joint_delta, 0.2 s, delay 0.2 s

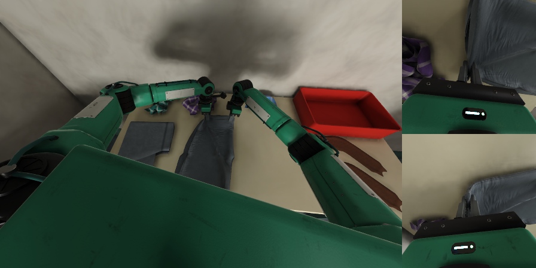R joints 59 6 -65 60 -120 91 125, 664 5 62, -11 8 -99, -97 -21 9, 8. L joints 65 30 -83 80 78 -79 -30, 632 137 62, -8 -12 -99, -98 -19 10, 8. Torso joints 721. Base. Head 17 57. Camera 124 22 697, 51 16 -84, 29 -96 0

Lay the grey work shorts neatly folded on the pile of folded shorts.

R511542515622509547565497 L537533502596499472563497 T501 B500500500 E500500
